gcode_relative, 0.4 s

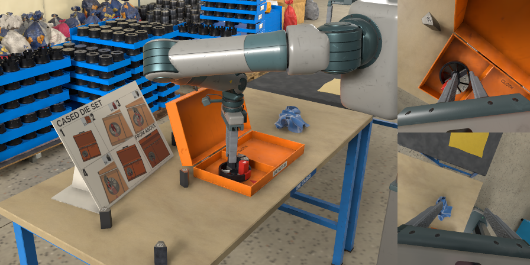R 469 -500 1159, 0 0 -100, -94 -35 0, 128. L 447 190 862, 0 0 -100, 81 -58 0, 37. Base. Camera -526 1278 1589, 66 -63 -40, -69 -72 0

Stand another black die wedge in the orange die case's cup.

T2 G91 G1 X2.1 Y7.3 Z33.3 A0.0 B0.1 C0.2 S41.9
